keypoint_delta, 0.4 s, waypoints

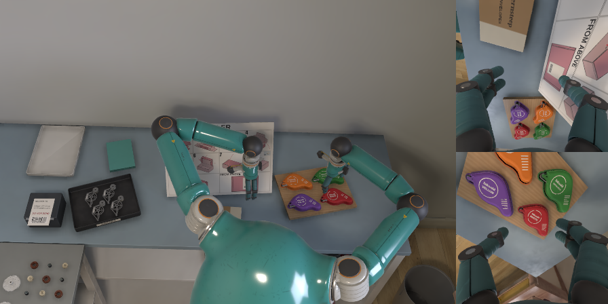R 443 1515 1052, 8 99 8, 64 -12 76, 78, tips 0 -48 146, 12 47 147, -12 47 147. L 123 1527 1036, 0 100 0, -15 0 99, 90, tips 0 54 145, 12 -53 147, -12 -53 147. Base. Camera 1652, 2 79 62, 100 -3 0

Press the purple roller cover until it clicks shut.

done
